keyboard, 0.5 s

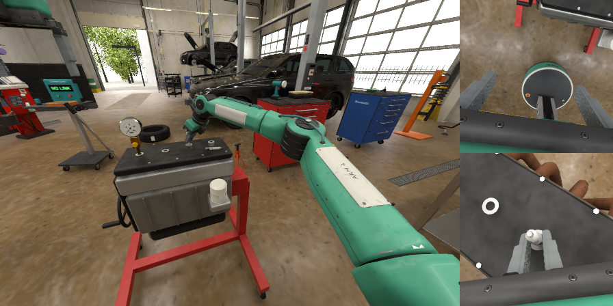R -194 285 676, -51 82 26, 46 0 89, 17. L -401 -1 363, 0 100 0, 95 0 32, 110. Camera 335, 0 47 88, 100 0 0

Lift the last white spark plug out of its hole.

R> a2 s5 e33 z20
